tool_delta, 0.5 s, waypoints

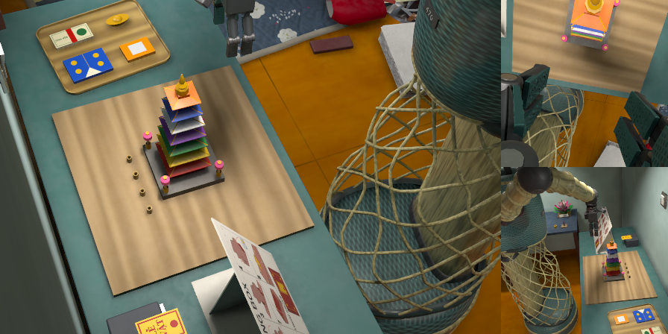R 36 1058 1016, -1 100 -1, -29 1 96, 80. Camera 1478, 6 83 55, 100 -7 0

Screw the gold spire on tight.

done
